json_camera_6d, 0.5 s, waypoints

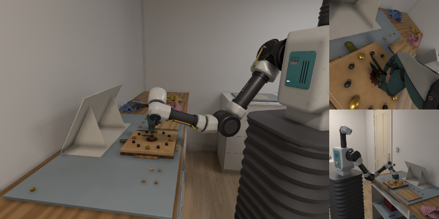R -65 111 883, 0 96 29, -21 -29 93, 4, tips 18 33 107, 18 58 108, 6 44 64, -10 43 57, -22 42 52. Base. Camera 434, 0 -96 -28
{"arm": {"position": [-0.065, 0.111, 0.883], "rotation": [-0.978, 0.065, -0.200, -0.210, -0.288, 0.934], "gripper": 0.004, "thumb": [0.018, 0.033, 0.107], "index": [0.018, 0.058, 0.108], "middle": [0.006, 0.044, 0.064], "ring": [-0.010, 0.043, 0.057], "little": [-0.022, 0.042, 0.052]}, "base": [0.000, 0.000, 0.000]}

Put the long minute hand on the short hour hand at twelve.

{"arm": {"position": [-0.062, 0.115, 0.886], "rotation": [-0.975, 0.030, -0.222, -0.223, -0.216, 0.951], "gripper": 0.000, "thumb": [0.018, 0.035, 0.105], "index": [0.019, 0.054, 0.106], "middle": [0.006, 0.045, 0.065], "ring": [-0.011, 0.042, 0.057], "little": [-0.021, 0.042, 0.052]}, "base": [0.000, 0.000, 0.000]}
